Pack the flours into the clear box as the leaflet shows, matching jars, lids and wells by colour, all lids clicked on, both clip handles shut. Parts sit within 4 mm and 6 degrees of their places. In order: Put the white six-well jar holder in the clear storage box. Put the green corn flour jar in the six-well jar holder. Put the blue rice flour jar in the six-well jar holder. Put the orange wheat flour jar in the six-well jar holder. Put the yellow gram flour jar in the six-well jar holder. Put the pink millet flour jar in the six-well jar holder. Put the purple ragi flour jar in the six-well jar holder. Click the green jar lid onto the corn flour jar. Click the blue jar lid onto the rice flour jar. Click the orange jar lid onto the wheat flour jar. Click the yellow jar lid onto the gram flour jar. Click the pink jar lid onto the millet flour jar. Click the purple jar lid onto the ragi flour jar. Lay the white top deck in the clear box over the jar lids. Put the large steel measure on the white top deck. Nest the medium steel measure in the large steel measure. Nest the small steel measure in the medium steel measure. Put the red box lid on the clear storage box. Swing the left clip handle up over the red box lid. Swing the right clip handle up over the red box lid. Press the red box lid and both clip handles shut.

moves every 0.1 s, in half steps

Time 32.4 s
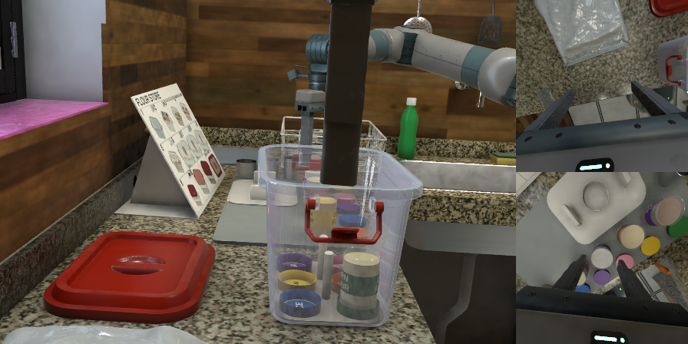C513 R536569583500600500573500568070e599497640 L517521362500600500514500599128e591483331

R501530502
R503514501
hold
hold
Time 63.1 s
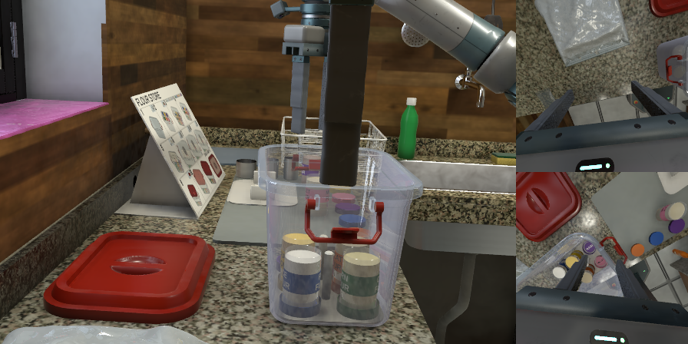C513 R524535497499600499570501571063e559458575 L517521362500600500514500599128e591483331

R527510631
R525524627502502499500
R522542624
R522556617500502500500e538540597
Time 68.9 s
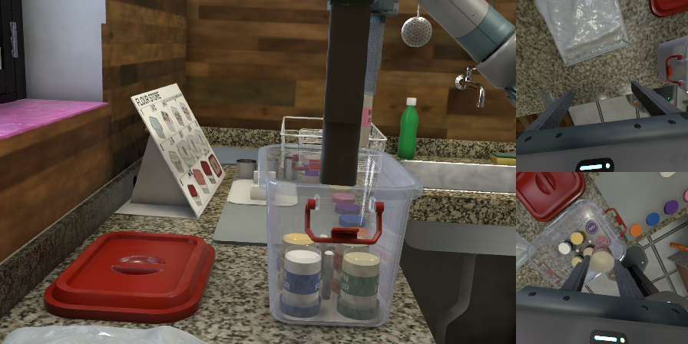C513 R540518480500600500570500572053e565445561 L517521362500600500514500599128e591483331

R503520503
R503548503e484518497
R503580501e475530496
R503600501e468538494
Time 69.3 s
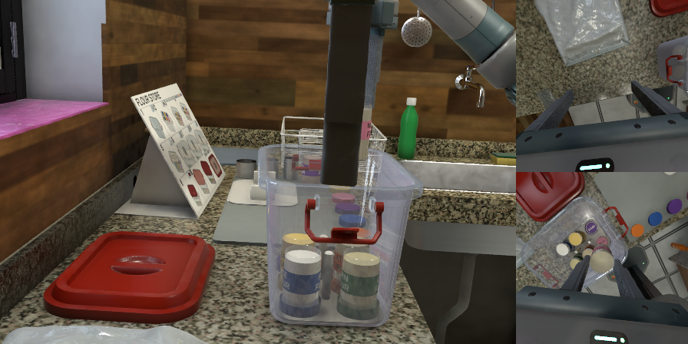C513 R540525480499600500570500572053e563447561 L517521362500600500514500599128e591483331

R504612501e463546492
R504616501e463548490
R503616501e464552487
R503616503e463554485
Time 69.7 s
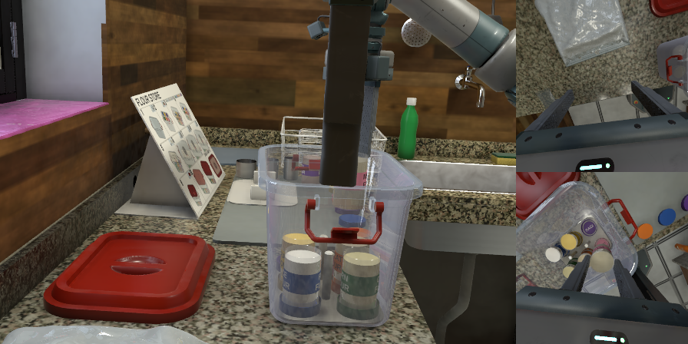C513 R540546479500600500570500572053e557455560 L517521362500600500514500599128e591483331

R503610503e465554485
R503598501e469550483
R503574501e476540485
R503552501e483530489
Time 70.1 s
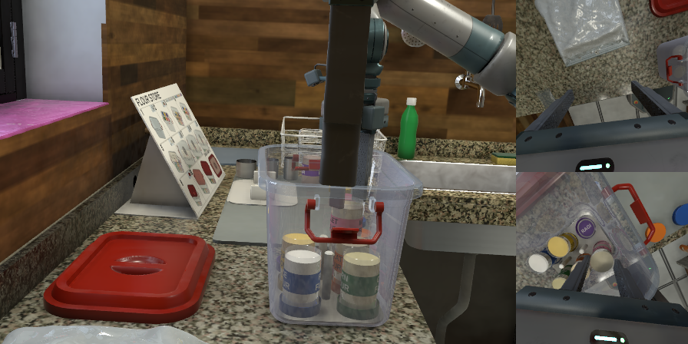C513 R540563480500600500570500572053e552464557 L517521362500600500514500599128e591483331

R503534503e488522491
R503530503e489520493
R503528501e489518493
R501526502e489518493
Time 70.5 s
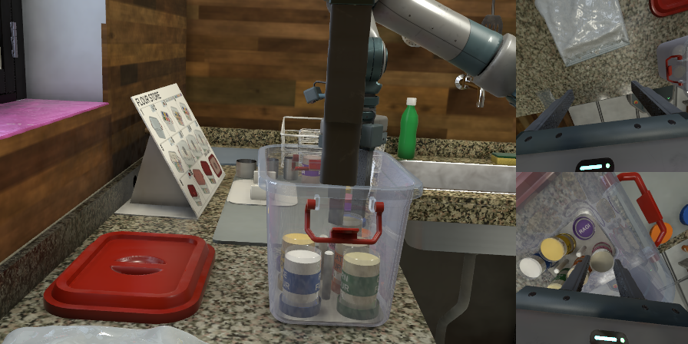C513 R540571480500600500570500572053e550467556 L517521362500600500514500599128e591483331

R501516504e492514496
Re496510499
hold
hold
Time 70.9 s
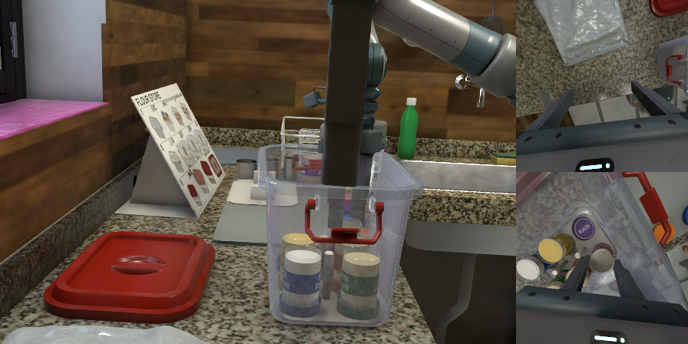C513 R540572480500600500570500572053e549468556 L517521362500600500514500599128e591483331

hold
R503498501
hold
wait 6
R503498501500500500510
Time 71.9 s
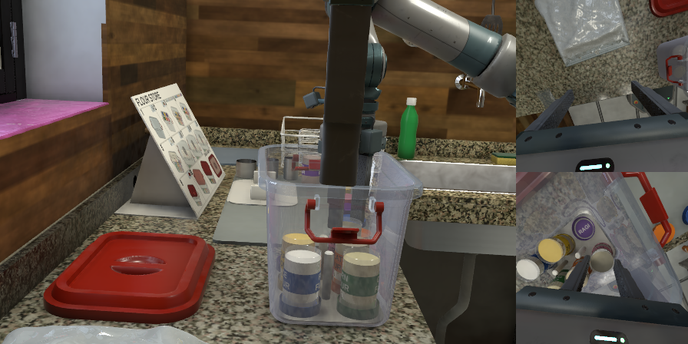C513 R540572480500600500570500572053e549468556 L517521362500600500514500599128e591483331

hold
hold
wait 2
R503482501
R501458504
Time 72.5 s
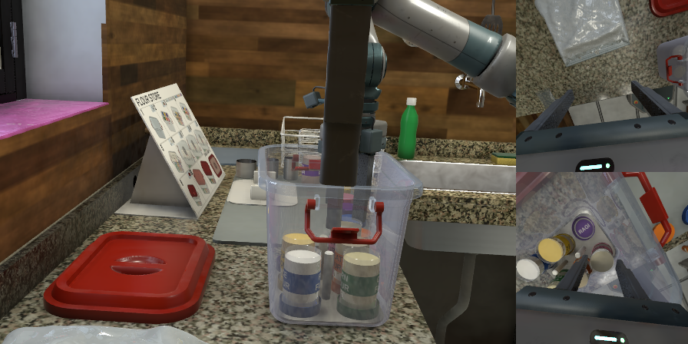C513 R540572480500600500570500572063e549468556 L517521362500600500514500599128e591483331

R501424504
R501394504
R503374503e536442517
R504366505e538442517
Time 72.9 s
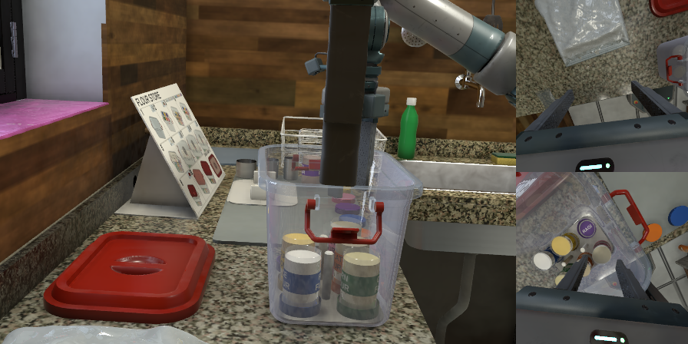C513 R540555480499600500570500572063e554460560 L517521362500600500514500599128e591483331

R503378527e539450533
R502398561e538464561
R500432597499502498500e538480591
R500464621e536496608
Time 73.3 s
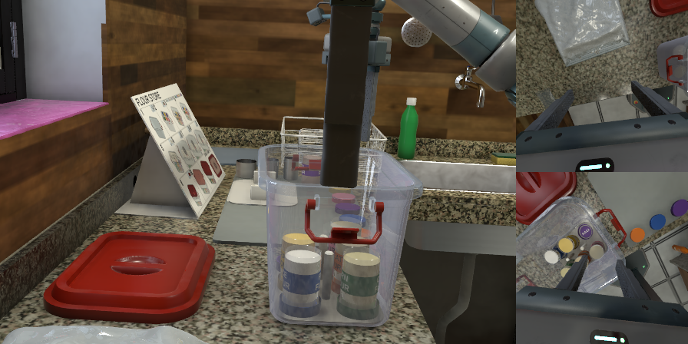C513 R540536488499600500570500572063e562452570 L517521362500600500514500599128e591483331

R500490633e536512615
R501502635e538520616
R503510635e541528613
R503518635502502499500e543534610
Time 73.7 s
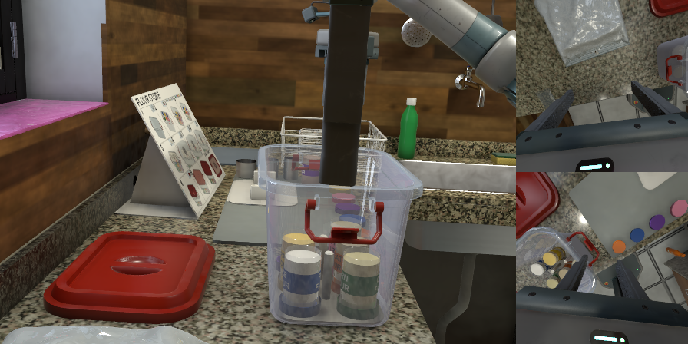C513 R539536512500600499570501571063e569455592 L517521362500600500514500599128e591483331

R502526633e546540607
R500530633e548544602
R500532633e553548598
R502532633e556550595
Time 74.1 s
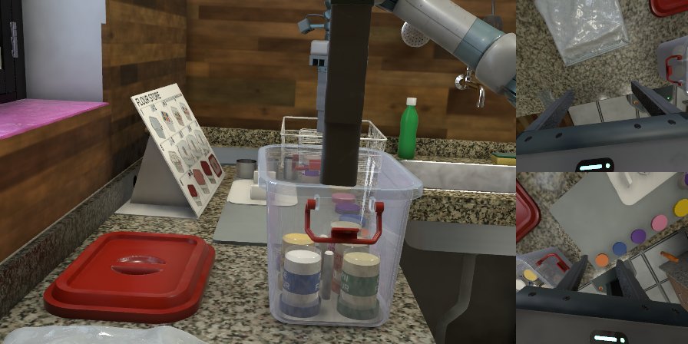C513 R539541536500600499571500571063e579463611 L517521362500600500514500599128e591483331

R501532631500502500500e561550589
R501532631e563552582
R501532631503502501500e568552578
R500532633503502501500e567554570
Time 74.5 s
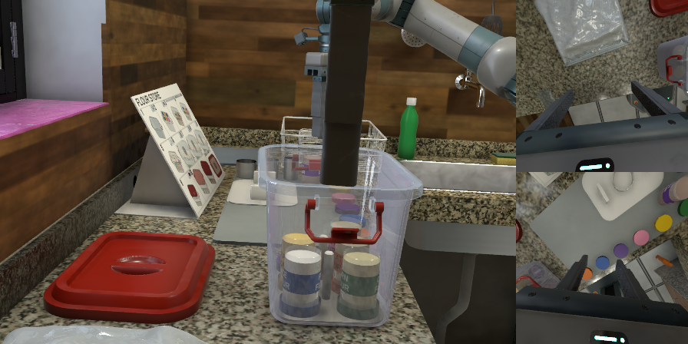C513 R539547559500600499571501570063e591472627 L517521362500600500514500599128e591483331

R500532633e567552564
R501532631e567552557
R501532631e564550550
R501532631502502499500e562548544
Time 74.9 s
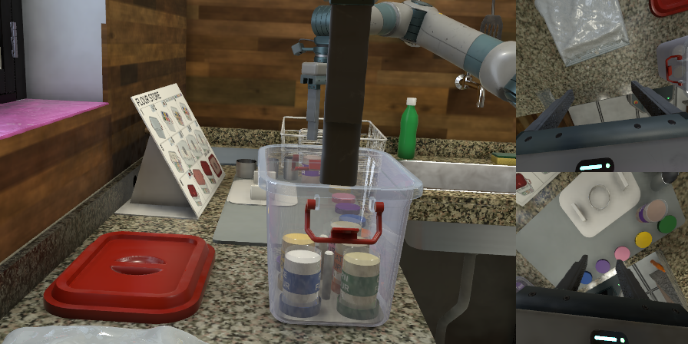C513 R538552580500600499572501570063e604482638 L517521362500600500514500599128e591483331

R499532632e558548539
R499532632e554542532
R501532631
R501532629503502501500
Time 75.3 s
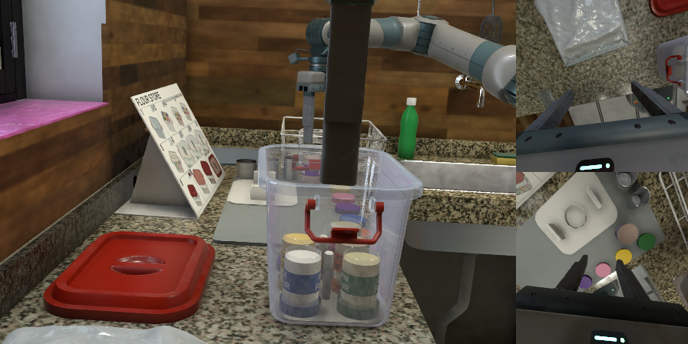C513 R538559607500600499572500569063e614490645 L517521362500600500514500599128e591483331

R500528616
R501522593
R500514561
hold
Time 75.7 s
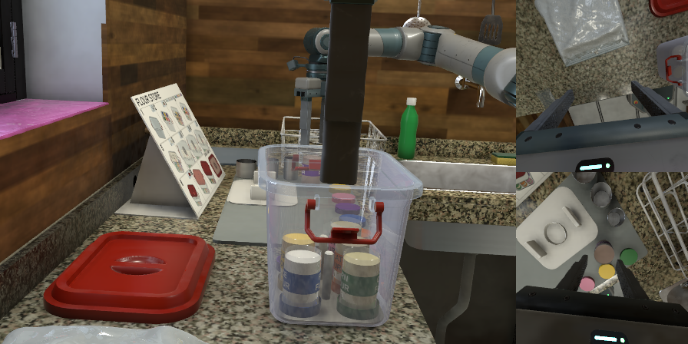C513 R538563623500600500573500568063e620495648 L517521363500600500514500599128e591483331

R501500508
hold
hold
hold
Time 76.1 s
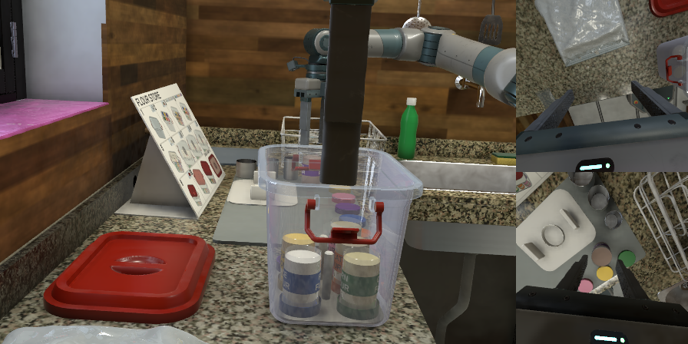C513 R538564625500600500573500568063e620496648 L517521362500600500514500599128e591483331

hold
hold
R501498497
hold
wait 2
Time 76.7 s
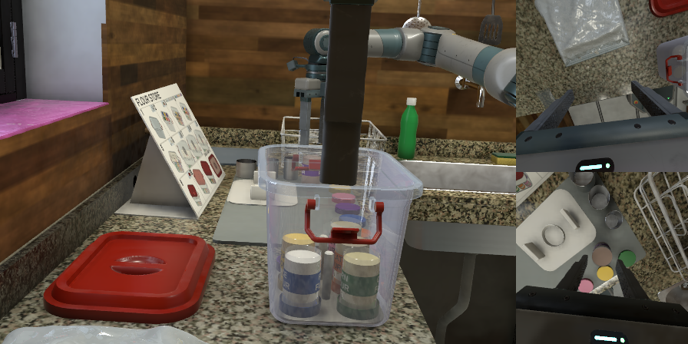C513 R538564625500600500573500568063e620496648 L517521362500600500514500599128e591483331

R503518501498500501507
R501538502e491506499
R501550502
R500546500
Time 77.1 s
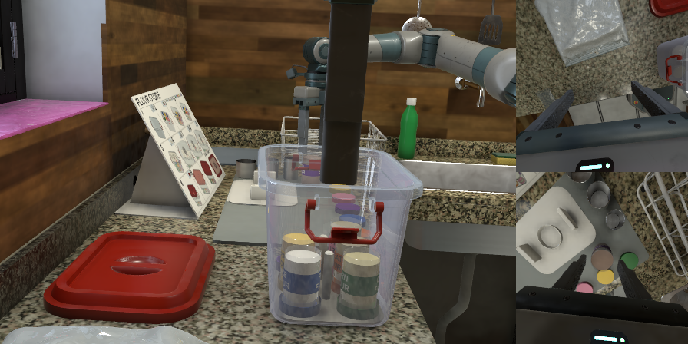C513 R537570625500600500573500568070e620497648 L517521362500600500514500599128e591483331

R502530499
hold
hold
hold
R502498499500500500479
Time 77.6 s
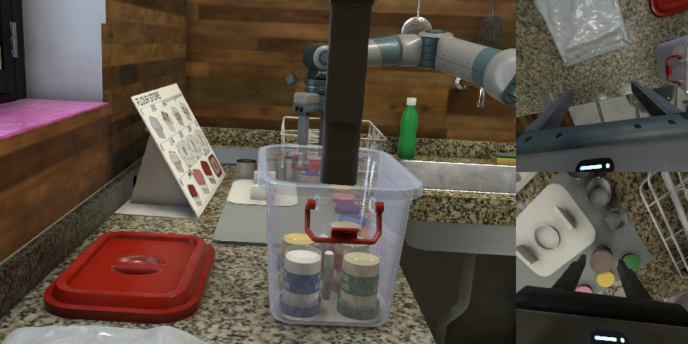C513 R537573625500600500573500568070e620498648 L517521362500600500514500599128e591483331

hold
hold
hold
R503494501
R503472501500500500494
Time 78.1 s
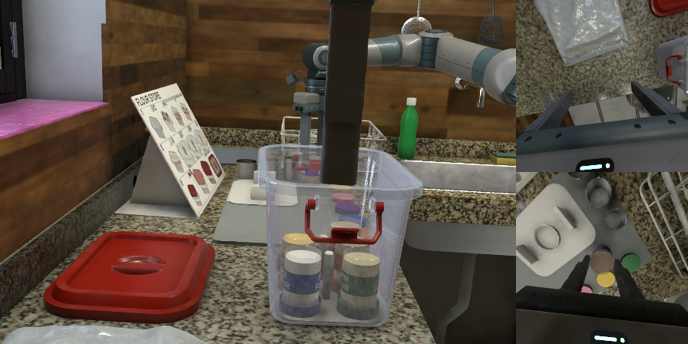C513 R537573625500600500573500568053e620498648 L517521362500600500514500599128e591483331

R501442497
R499412479
R497396455e480454486
R493406424
